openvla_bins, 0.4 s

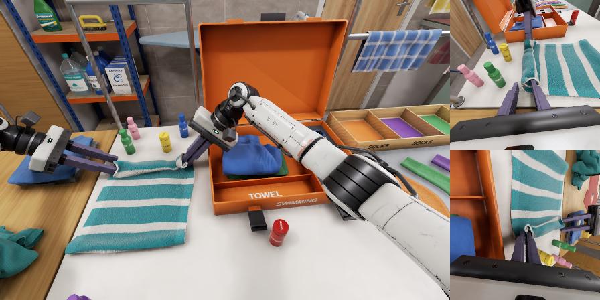R -117 33 617, -63 62 47, -78 -53 -33, 4. L -335 42 607, 77 33 55, 24 66 -72, 34. Base. Head -5 42. Camera 1267, 0 -74 -67

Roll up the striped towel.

128 128 128 128 128 128 0 136 127 128 128 128 128 69 128 128 128 128 128
